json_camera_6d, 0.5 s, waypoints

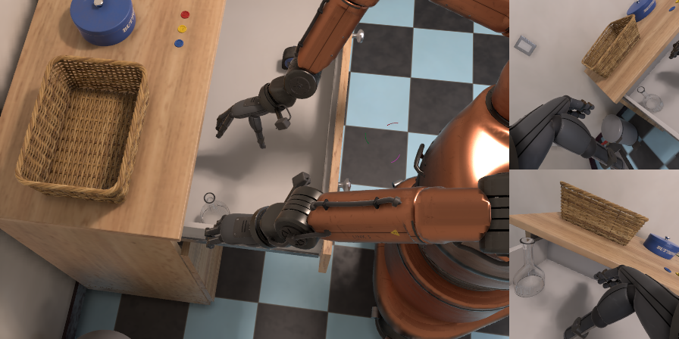R -30 -67 1360, -12 74 66, -95 -27 13, 81, tips 13 -10 103, 18 89 104, 3 90 105, -11 90 102. L -23 117 1082, 4 38 92, 99 11 -9, 81, tips 13 10 103, 18 -89 104, 3 -89 105, -11 -90 102. Camera 1361, -4 -38 -92
{"right": {"position": [-0.030, -0.067, 1.360], "rotation": [-0.274, 0.619, -0.736, -0.955, -0.267, 0.130], "gripper": 0.081, "thumb": [0.013, -0.010, 0.103], "index": [0.018, 0.089, 0.104], "middle": [0.003, 0.090, 0.105], "ring": [-0.011, 0.090, 0.102]}, "left": {"position": [-0.023, 0.117, 1.082], "rotation": [0.139, -0.919, 0.369, 0.989, 0.112, -0.092], "gripper": 0.081, "thumb": [0.013, 0.010, 0.103], "index": [0.018, -0.089, 0.104], "middle": [0.003, -0.089, 0.105], "ring": [-0.011, -0.090, 0.102]}}

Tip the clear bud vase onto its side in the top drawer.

{"right": {"position": [-0.057, 0.020, 1.386], "rotation": [-0.305, 0.335, -0.892, -0.918, -0.353, 0.182], "gripper": 0.081, "thumb": [0.013, -0.010, 0.103], "index": [0.018, 0.089, 0.104], "middle": [0.003, 0.090, 0.105], "ring": [-0.011, 0.090, 0.102]}, "left": {"position": [-0.023, 0.117, 1.082], "rotation": [0.139, -0.919, 0.369, 0.989, 0.112, -0.092], "gripper": 0.081, "thumb": [0.013, 0.010, 0.103], "index": [0.018, -0.089, 0.104], "middle": [0.003, -0.089, 0.105], "ring": [-0.011, -0.090, 0.102]}}
